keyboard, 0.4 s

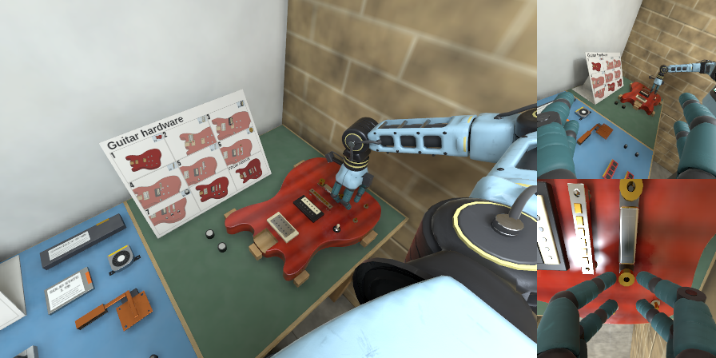R 231 586 433, 8 99 -9, 76 0 65, 21, tips 18 -19 131, 19 19 131, -19 19 131, -19 -19 131. L -471 305 -61, 51 14 85, 82 -37 -44, 112, tips 19 66 131, 19 -66 131, -19 -66 131, -19 66 131. Base. Head -38 49. Camera 665, 0 75 66, 100 0 0

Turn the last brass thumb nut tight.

R> d3 w15 q50
